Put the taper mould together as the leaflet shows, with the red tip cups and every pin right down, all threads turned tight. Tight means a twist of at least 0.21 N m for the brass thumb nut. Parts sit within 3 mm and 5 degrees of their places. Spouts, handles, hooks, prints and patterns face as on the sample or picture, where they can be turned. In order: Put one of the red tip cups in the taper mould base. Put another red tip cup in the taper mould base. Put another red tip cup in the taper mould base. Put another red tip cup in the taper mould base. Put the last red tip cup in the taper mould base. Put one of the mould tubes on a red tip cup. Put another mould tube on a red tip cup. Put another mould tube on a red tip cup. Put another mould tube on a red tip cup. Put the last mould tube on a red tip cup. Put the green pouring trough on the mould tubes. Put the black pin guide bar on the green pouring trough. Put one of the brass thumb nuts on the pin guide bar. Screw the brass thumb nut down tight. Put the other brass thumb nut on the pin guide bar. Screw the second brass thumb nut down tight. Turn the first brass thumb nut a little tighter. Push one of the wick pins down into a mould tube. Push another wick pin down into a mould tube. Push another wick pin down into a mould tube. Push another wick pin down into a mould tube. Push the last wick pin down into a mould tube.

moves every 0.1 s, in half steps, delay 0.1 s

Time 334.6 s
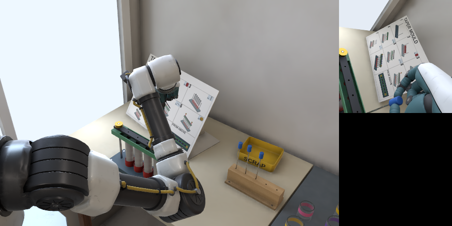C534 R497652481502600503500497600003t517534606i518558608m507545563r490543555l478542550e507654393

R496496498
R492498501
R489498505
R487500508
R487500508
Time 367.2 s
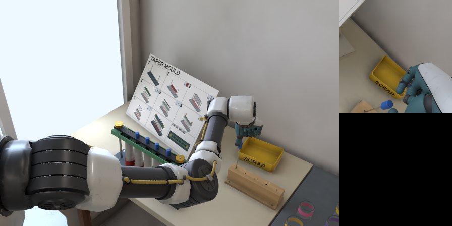C534 R565688488500600500550500586014t517526606i518568607m506544574r490540566l479539559e513645396

R498512496
R498526496t501503500i500497500
R498534496t500502499i500498499r500500499
R498528498t500503500i500497500r501500500
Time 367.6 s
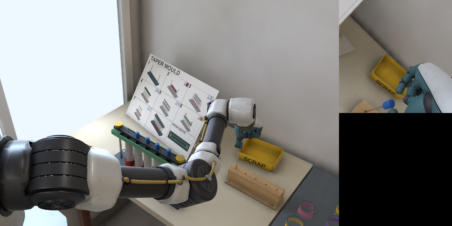C534 R565691487500600500550500586012t517527606i518567607m506544574r490540566l479539559e512646396

R496516498t500501500i500499500
Ri500499501
Rt500501500i500498500
Rt500503500i500496500r499500500
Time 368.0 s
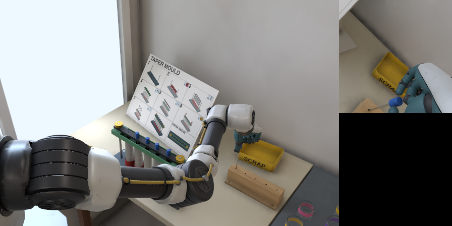C534 R565695488500600500550500586010t517529606i518565608m506544574r491540566l479539559e511646397

Rt500504500i500495500
R498496496t500504500i500495500
Ri500495500
Rt500502500i501495500
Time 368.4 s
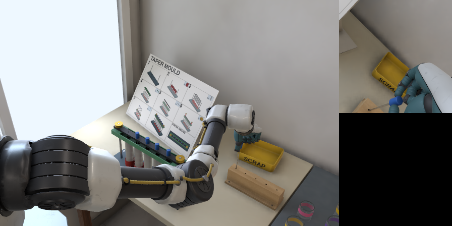C534 R565695488500600500550500586004t517533606i518560608m506544574r490540566l479539559e511647397

Rt500499499i500499499
Rt501502498i501497498m500500498r500500498l500500498
Rt501504497i501496497m500500497r500500497l501500497
Rm500500497
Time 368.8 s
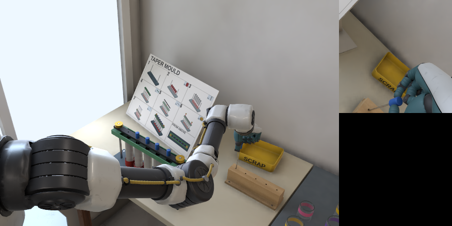C534 R565695487500600500550500586003t518533606i519558607m506544573r490540565l478539558e511647397

Rt500505498i501495498m500500497r500500497l501501497
Rm500500497r500500497
Rm500500497l500500498
Rm500500497r500500497l500500498
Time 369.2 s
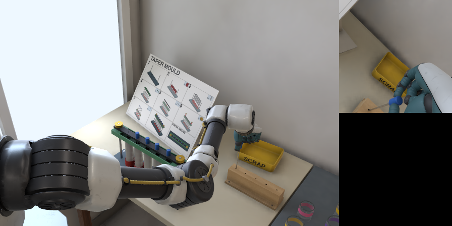C534 R565695488500600500550500586002t518534606i519559608m506544569r490540561l479540555e511647397

hold
R498482496i500494497m500500497r500501497l500501498
R498460496
R498432498
